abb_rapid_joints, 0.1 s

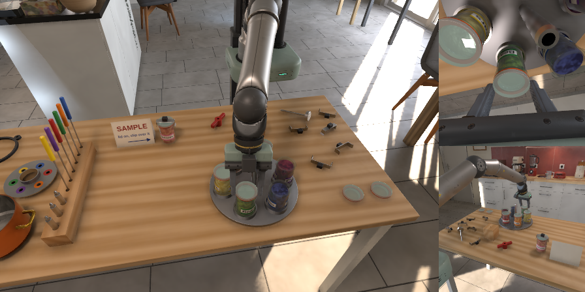R joints 12 60 -10 53 14 48 -12, 781 -205 114, 33 -6 -94, 18 98 0, 57. Torso joints 514. Base. Camera 1168 -326 667, -71 10 -70, 15 99 -2
MoveAbsJ [11.8,59.6,-9.9,53.1,13.8,48.5,-12.5], vmax, fine, tool0;
g_MoveTo 56.7;
Set_torso [514.4];
Set_base [0.0,0.0,0.0];

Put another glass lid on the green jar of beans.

MoveAbsJ [11.1,60.0,-11.3,53.4,15.5,48.0,-13.3], vmax, fine, tool0;
g_MoveTo 46.3;
Set_base [0.0,-0.2,0.0];
